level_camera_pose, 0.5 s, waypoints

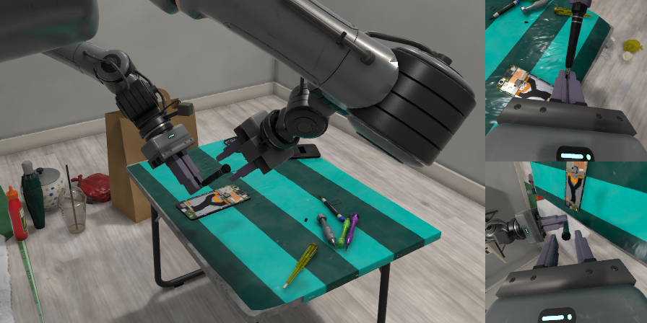R -19 471 873, -60 69 40, 56 72 -40, 34. L -94 547 924, 57 72 -40, -57 0 -82, 7. Base. Camera 637, 0 47 88, 100 0 0
R495618468440569540556572460034 L477637481557572460443500418007 B500500500

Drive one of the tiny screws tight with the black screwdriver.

R484630476439569539556573461031 L477637481557572460443500418000
